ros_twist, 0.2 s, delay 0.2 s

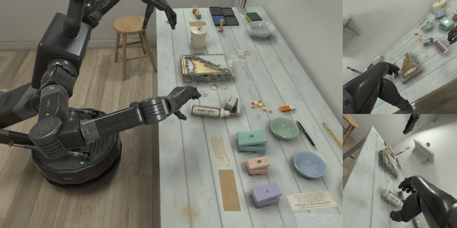R 629 -365 836, 49 22 -84, 34 84 41, 68, tips 15 5 124, 21 88 126, 4 89 125, -12 89 122, -27 91 109. L 537 -51 989, 0 0 -100, -100 0 0, 96, tips 15 12 123, 21 -106 124, 4 -106 125, -13 -107 122, -28 -104 102. Camera 537 -1036 1503, 4 69 -72, 100 -5 0

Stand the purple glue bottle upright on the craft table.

right_twist: {linear: {x: 0.104, y: 0.061, z: -0.019}, angular: {x: -0.48, y: 0.33, z: 0.33}}
right_gripper: {position: 0.068}
right_thumb: {thumb_x: 0.000, thumb_y: 0.000, thumb_z: 0.000}
right_index: {index_x: 0.000, index_y: 0.000, index_z: 0.000}
right_middle: {middle_x: 0.000, middle_y: 0.000, middle_z: 0.000}
right_ring: {ring_x: 0.000, ring_y: 0.000, ring_z: 0.000}
right_little: {little_x: 0.000, little_y: 0.000, little_z: 0.000}
left_twist: {linear: {x: 0.000, y: 0.000, z: 0.000}, angular: {x: 0.00, y: 0.00, z: 0.00}}
left_gripper: {position: 0.096}
left_thumb: {thumb_x: 0.000, thumb_y: 0.000, thumb_z: 0.000}
left_index: {index_x: 0.000, index_y: 0.000, index_z: 0.000}
left_middle: {middle_x: 0.000, middle_y: 0.000, middle_z: 0.000}
left_ring: {ring_x: 0.000, ring_y: 0.000, ring_z: 0.000}
left_little: {little_x: 0.000, little_y: 0.000, little_z: 0.000}
